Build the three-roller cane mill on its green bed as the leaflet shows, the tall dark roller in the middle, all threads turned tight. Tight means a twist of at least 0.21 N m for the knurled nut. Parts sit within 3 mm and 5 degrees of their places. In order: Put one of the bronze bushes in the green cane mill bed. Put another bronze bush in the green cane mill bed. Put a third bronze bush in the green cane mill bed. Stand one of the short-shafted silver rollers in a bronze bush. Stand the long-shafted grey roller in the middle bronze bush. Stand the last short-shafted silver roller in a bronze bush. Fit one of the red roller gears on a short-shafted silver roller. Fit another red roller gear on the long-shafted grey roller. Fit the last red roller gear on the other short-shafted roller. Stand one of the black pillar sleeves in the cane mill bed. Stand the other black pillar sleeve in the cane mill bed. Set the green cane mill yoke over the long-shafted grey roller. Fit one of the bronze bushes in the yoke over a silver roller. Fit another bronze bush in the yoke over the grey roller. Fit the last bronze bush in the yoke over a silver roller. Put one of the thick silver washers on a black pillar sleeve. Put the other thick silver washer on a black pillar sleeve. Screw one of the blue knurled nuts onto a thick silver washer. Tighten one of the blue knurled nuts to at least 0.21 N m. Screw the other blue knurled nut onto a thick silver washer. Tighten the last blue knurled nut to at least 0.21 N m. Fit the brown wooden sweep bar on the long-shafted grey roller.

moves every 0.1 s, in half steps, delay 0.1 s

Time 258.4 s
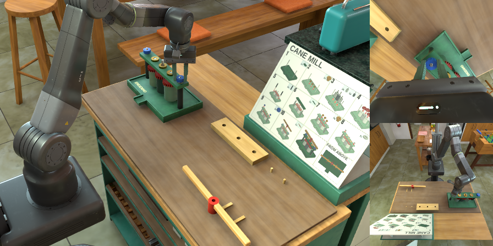C539 R494712582500600500403500524027e434610526

R498500498500604500500
R500500498500606500500
R500500498500606500500
R500500498500606500500
R498500498500606500500
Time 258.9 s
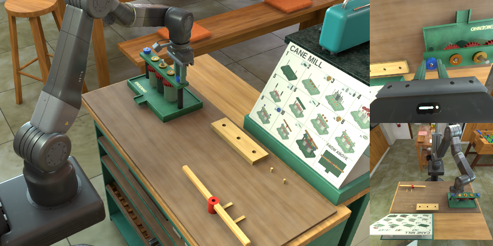C539 R494712582500600500475500597027e434610526

R498500498500606500500
R498500498500606500500
R498500498500606500500
R498498498500606500500
R498500498500606500500
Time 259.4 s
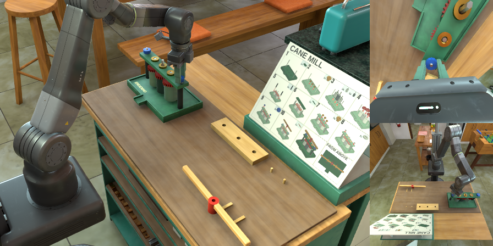C539 R494713582500600499559500581027e434610526

R498500498500606500500
R498500498500606500500
R500500498500606500500
R500500498500606500500
R500500498500598500500
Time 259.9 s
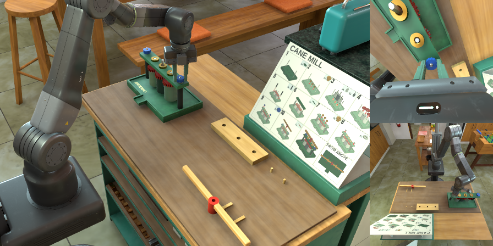C539 R494713582500600500600500496027e434610526

R500500498500562500500
R500498498500524500500
hold
hold
R500498498500498500510
